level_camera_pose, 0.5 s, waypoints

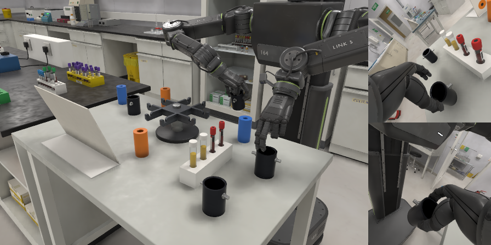R 202 365 1061, 22 94 25, 87 -7 -49, 46, tips 13 9 105, 20 68 105, 5 68 105, -8 35 47, -18 35 43. L 206 341 641, 0 100 0, 61 0 79, 65, tips 13 0 105, 20 -78 105, 5 -78 105, -8 -34 56, -18 -33 50. Base. Camera 1241, -1 41 91, 100 1 0
R551591515522594525587493451046t500500500i500500500m500500500r500500500l500500500 L551585410500600500561500579065t500500500i500500500m500500500r500500500l500500500 B500500500

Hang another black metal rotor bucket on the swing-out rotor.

R520564503515598509582493443031t500511499i500493499m500494499r500499500 Li500501500l501500500
